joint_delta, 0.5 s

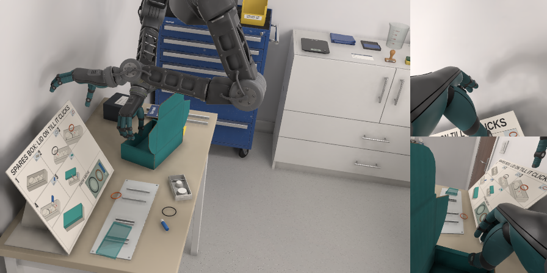R joints 10 34 -83 104 -12 -28 59, 199 57 119, -12 30 -94, 71 69 13, 31, tips 15 24 124, 21 70 125, 4 70 126, -12 70 122. L joints -32 15 -20 129 -29 -27 40, 407 117 313, 53 -18 -83, -84 5 -55, 96, tips 15 12 123, 21 -106 124, 4 -106 125, -13 -107 122. Torso joints 681. Base. Camera 333 1516 1017, -22 -83 -52, -97 21 9

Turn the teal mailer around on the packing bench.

R643456386482698439395501t500499500i500499500m500500499 L501501500500502499500500t500500500i500500500m500500500r500500500 B500500500
